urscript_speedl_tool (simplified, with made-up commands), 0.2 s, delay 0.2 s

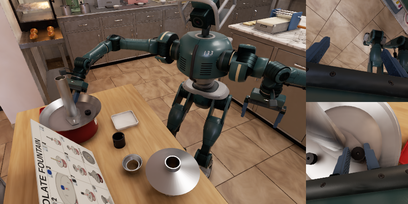R -416 539 749, -27 71 -65, -92 1 39, 30. L 416 517 592, 0 100 0, -83 0 56, 110. Base. Camera 668, -1 58 81, 100 2 0

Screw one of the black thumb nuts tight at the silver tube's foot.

right: speedl(in_tool([0.036, 0.021, 0.035, 0.03, 0.02, -0.03]), a=5)
right: rq_move(186)
left: speedl(in_tool([0.000, 0.000, 0.000, 0.00, 0.00, 0.00]), a=5)
left: rq_move(0)
set_base([0.000, 0.000, 0.00])
